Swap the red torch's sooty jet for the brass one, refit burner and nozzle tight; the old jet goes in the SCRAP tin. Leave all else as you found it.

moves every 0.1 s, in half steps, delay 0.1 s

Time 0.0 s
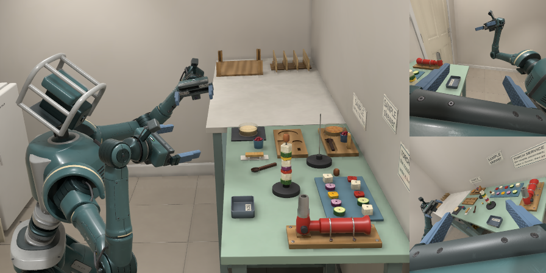C522 R480634568572518567559535427110e433698523 L482644684500516401401514502110e430689744

hold
R500496500 L500496500
R500488500e500488500 L500488500e500488500
R500476500e501478501 L500476500e500476500
R500466500e501466501 L500466500e500466500
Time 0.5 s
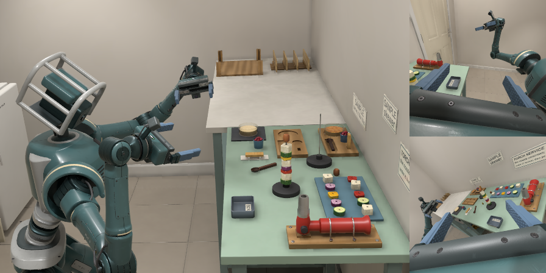C522 R480632568572518567559535427110e433696522 L482642684500516401401514502110e430688744

R500458500e497456497 L500458500e501458499
R500450500e494450494 L500452500e501452499
R499448499e496448496 L500450500e501452499
R500454500e500454500 L500454500e500454500
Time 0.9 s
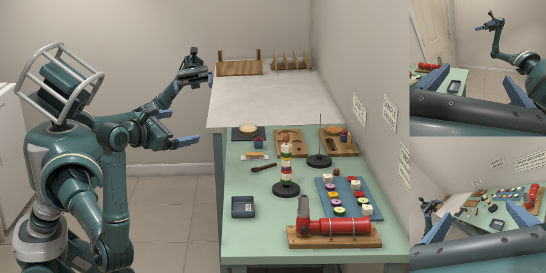C522 R480621568572518567559535427110e433687522 L482632684500516401401514502110e431679744

R501456501e501456501 L500456500e500456500
R500458500e501458501 L500456500e500456500
R500458500e501458501 L500458500e500458500
R500460500e501460501 L500458500e499458501
